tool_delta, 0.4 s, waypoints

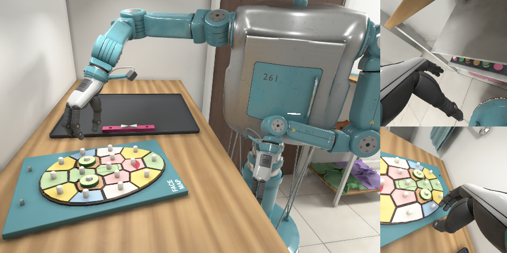R -259 304 600, 0 100 0, -51 -1 -86, 35, tips 15 22 124, 24 72 126, 7 72 125. L 251 527 664, 4 99 14, 31 -14 94, 96, tips 15 12 123, 21 -106 124, 4 -106 125. Base. Camera 1181, 2 42 91, 100 -6 0

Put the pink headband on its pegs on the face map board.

R467387500501500442499t500499500i500499500m500500500 L500500500 B500500500
